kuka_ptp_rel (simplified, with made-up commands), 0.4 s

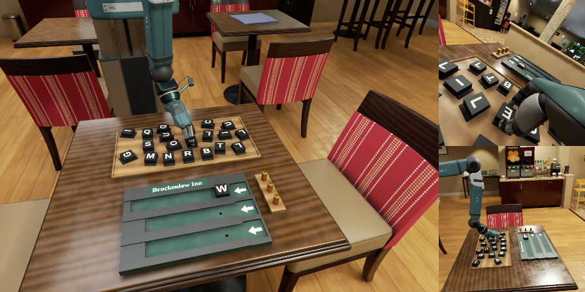R joints -16 75 117 -51 21, 465 141 786, 1 23 -97, 100 -2 0, 20, tips 15 22 124, 15 71 125, 6 44 72. Torso joints 804. Camera 1182 -1 1328, -74 25 -62, 32 95 1

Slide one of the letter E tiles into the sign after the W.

PTP_REL {A1 0.07, A2 -1.69, A3 1.19, A4 0.50, A5 -0.05}
GRIP(5.2)
SET_middle({middle_x 0.1, middle_y 0.1, middle_z -4.5})
